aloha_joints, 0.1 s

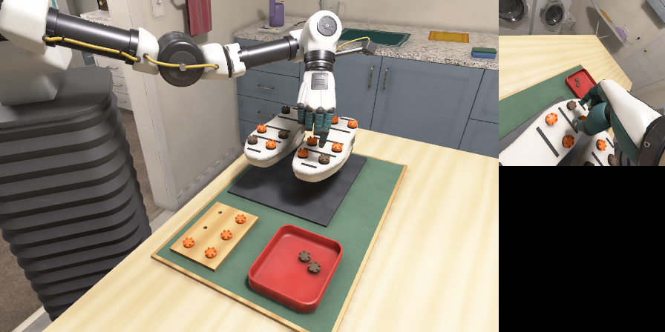R joints 61 -2 34 -36 -110 108, 588 -314 1049, 0 0 -100, -41 -91 0, 18, tips 14 23 125, 15 70 126, 6 43 73, -10 41 64, -22 39 57. Torso joints 453. Base. Camera 258 -942 1445, 21 80 -56, 96 -27 -4
[1.064, -0.034, 0.595, -0.627, -1.911, 1.892, 0.19, 0.014, 0.023, 0.125, 0.015, 0.070, 0.126, 0.006, 0.043, 0.073, -0.010, 0.041, 0.064, -0.022, 0.039, 0.057, 0.453, 0.000, 0.000, 0.000]

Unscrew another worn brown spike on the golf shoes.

[1.094, 0.004, 0.519, -0.592, -1.890, 1.944, 0.19, 0.014, 0.023, 0.125, 0.015, 0.069, 0.126, 0.006, 0.044, 0.075, -0.010, 0.040, 0.065, -0.021, 0.039, 0.059, 0.453, 0.000, 0.000, 0.000]
